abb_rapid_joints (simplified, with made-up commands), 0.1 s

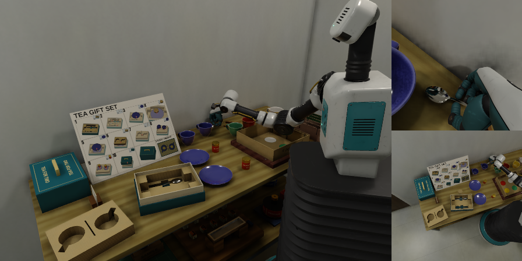R joints 30 34 77 12 -73 33, 551 -538 3, 0 0 -100, 77 -64 0, 1, tips 18 36 106, 18 59 108, 7 44 74, -10 40 66, -21 39 59. Torso joints 278. Base. Camera 289 892 673, 23 -87 -43, -97 -25 -3
MoveAbsJ [30.3,34.2,77.1,11.6,-73.0,33.0], v10, fine, tool0;
g_MoveTo 0.5;
Set_thumb [17.7,35.5,105.9];
Set_index [18.3,58.5,108.5];
Set_middle [6.7,43.6,73.8];
Set_ring [-9.6,40.2,65.7];
Set_little [-21.2,39.3,59.3];
Set_torso [277.8];
Set_base [0.0,0.0,0.0];

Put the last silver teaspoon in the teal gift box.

MoveAbsJ [29.6,35.9,77.5,17.3,-70.8,26.1], v300, fine, tool0;
g_MoveTo 0.4;
Set_thumb [17.8,35.5,106.0];
Set_index [18.3,58.1,108.3];
Set_middle [6.7,43.7,74.0];
Set_little [-20.9,39.2,59.6];
Set_base [0.0,0.1,0.0];
